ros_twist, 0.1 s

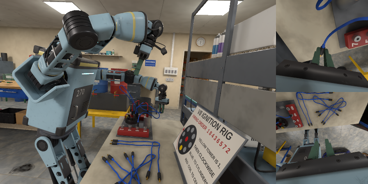R 456 -218 443, -30 -3 -95, 13 -99 -1, 21. L 648 300 108, 2 2 -100, -85 52 0, 13. Base. Camera 512 -855 455, -7 98 -16, 100 8 5

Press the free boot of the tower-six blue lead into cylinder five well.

right_twist: {linear: {x: 0.000, y: 0.000, z: 0.000}, angular: {x: 0.00, y: 0.00, z: 0.00}}
right_gripper: {position: 0.021}
left_twist: {linear: {x: -0.049, y: 0.072, z: 0.031}, angular: {x: -0.20, y: 0.07, z: 0.61}}
left_gripper: {position: 0.000}
cmd_vel: {linear: {x: 0.000, y: 0.000}, angular: {z: 0.00}}
